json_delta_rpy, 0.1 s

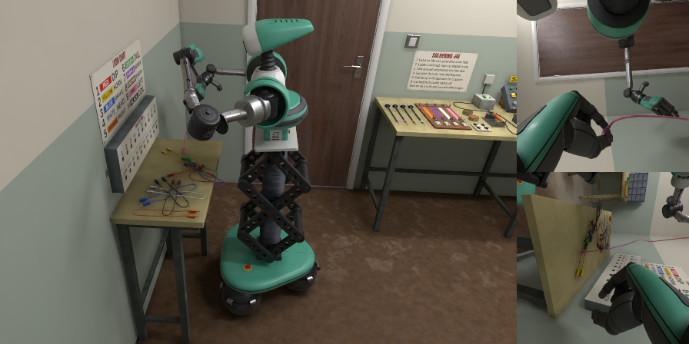R 431 -318 980, 71 25 -66, -34 94 -1, 10, tips 15 29 124, 15 65 126, 6 44 74, -10 40 66, -22 39 60. L 368 -44 1277, 52 -68 -52, 67 70 -25, 0, tips 16 -36 124, 16 -58 126, 7 -45 63, -10 -43 56, -22 -42 51. Base. Camera 35 1625 1768, 1 -85 -52, -100 -3 4

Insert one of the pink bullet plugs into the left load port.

{"left": {"position": {"x": -0.2, "y": 6.1, "z": -21.8}, "rotation": {"roll": 1.0, "pitch": 0.2, "yaw": 0.2}}}
